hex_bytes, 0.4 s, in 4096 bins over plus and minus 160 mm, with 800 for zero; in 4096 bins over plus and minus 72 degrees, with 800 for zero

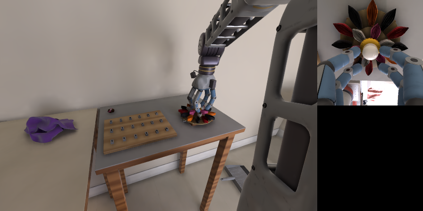R 186 273 506, 0 100 1, 91 0 41, 33, tips 18 -25 147, 18 25 147, -18 24 146, -18 -24 146. Base. Head -19 28. Camera 344, 0 47 88, 100 0 0

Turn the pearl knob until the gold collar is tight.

83A8978038098002B2BCE800800800800800800800800800800800800800800800800800
